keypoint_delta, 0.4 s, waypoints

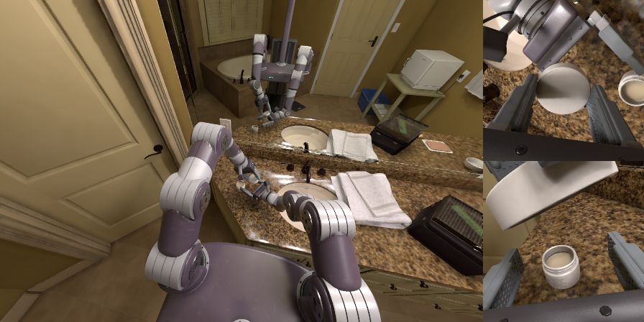R 38 803 519, -71 19 67, 68 -2 73, 94. L 60 713 500, 47 88 -3, -87 46 17, 57. Camera 1762, 0 76 65, 100 0 0

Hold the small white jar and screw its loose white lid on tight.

R456501499520535527543539502 L470507513460499465425542578
